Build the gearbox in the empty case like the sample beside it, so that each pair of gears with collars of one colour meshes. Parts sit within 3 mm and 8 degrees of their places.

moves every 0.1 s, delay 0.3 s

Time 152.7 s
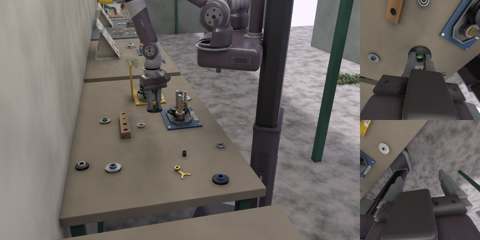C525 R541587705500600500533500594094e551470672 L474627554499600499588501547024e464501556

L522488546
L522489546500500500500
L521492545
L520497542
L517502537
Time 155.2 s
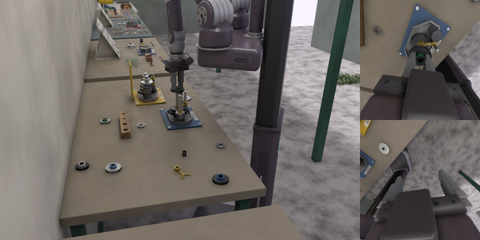C525 R541587706500600500533500594094e551469672 L496625601500600500588500548024e496498601

L500504499
L501504498
L501504498
L501504499501499500500
L501505499
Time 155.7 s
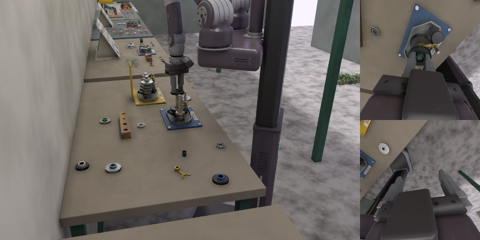C525 R541587706500600500533500594094e551469672 L496628601500600500588500548024e495501602

L501505499500500500500
L500505499
L500510499
L501517498
L501521499
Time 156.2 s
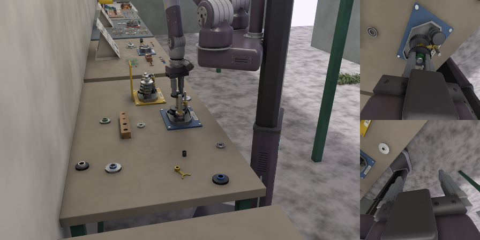C525 R541587706500600500533500594094e551469672 L496632601500600501587500549024e494504604

L501521499
L500515498
L500508498
L501503499
L501500499
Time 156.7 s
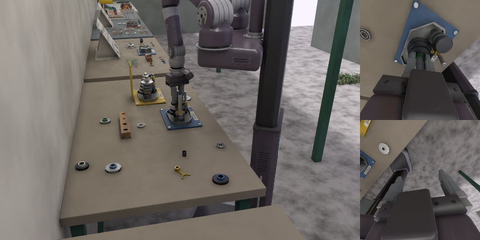C525 R541587706500600500533500594094e551469672 L496642601500600501587500549024e493514607

hold
hold
L500499499500500500510
L501499499500500500509
hold
hold
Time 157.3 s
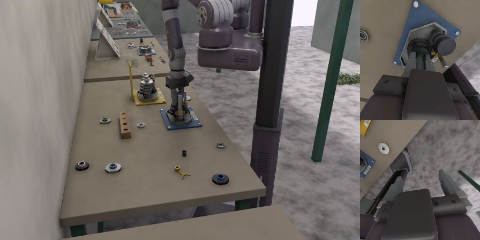C525 R541587706500600500533500594094e551469672 L496644601500600501587500549024e492517607

L500495499
L500487499
L500475499
L501462499
L497460498
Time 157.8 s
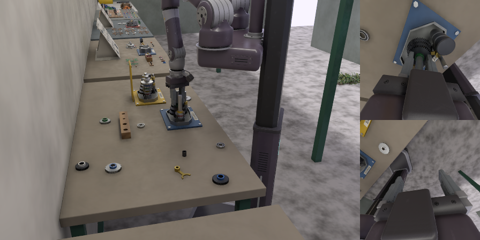C525 R541587706500600500533500594094e551469672 L496643601500600501587500549033e492516607

L490468497500498500500
L477481496500496500500
L462491495500493500500
L454499495499492500505
Re500500499 L453505496499493500500e468507488
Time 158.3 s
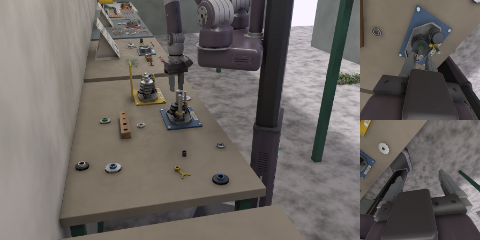C525 R541587706500600500533500594094e551469672 L494626601500600501587500549033e494499600

Re500500499 L456508496500493500500e470510490
L454510496500492500500e471515486
L450513495501491500500
L447515494501491501500
L446516494500491501500
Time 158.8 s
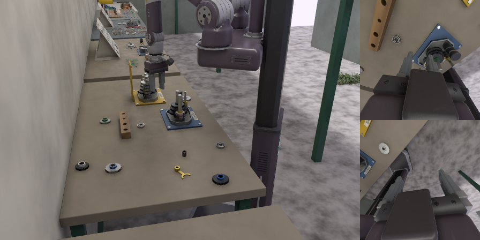C525 R541587706500600500533500594094e551469672 L471626598500600500580500560038e479499591

L447517493499491501500
L447517494500491501500
L448518494500491501500
L448519494500491501500
L451523494500492502500
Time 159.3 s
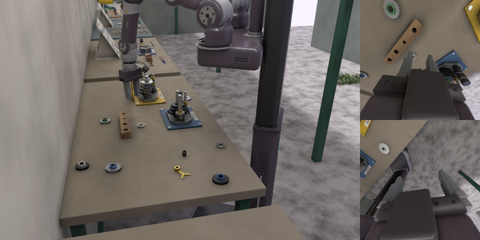C525 R541587705500600500533500594094e551469672 L443634596501600500569499573038e465512582

L456527495500492502500
L470525497500495501500
L485519498500497501500
L495511499
hold
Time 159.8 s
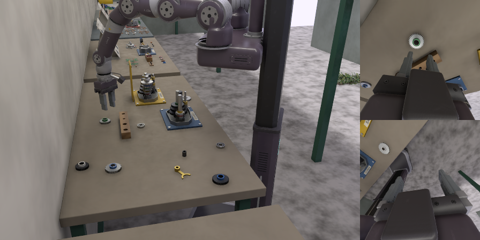C525 R541587706500600500533500594094e551469672 L416646593501600500556500583038e457536575

hold
hold
L501504500
L501509500
L501513499
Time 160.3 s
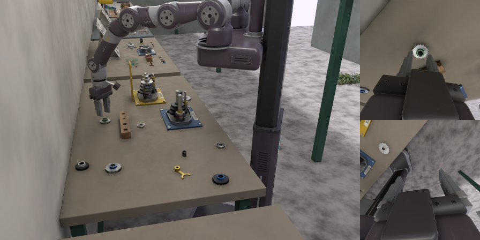C525 R541587706500600500533500594094e551469672 L411651592500600500554500584038e457545573

L501515499
L501513499
L501508499
L501503499
hold
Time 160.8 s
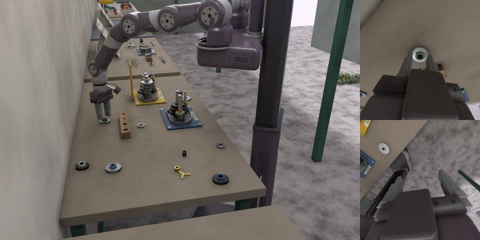C525 R541587706500600500533500594094e551469672 L412657593500600500554500584038e458551573

hold
L501499499501500500462
hold
L500499499500500500500
hold
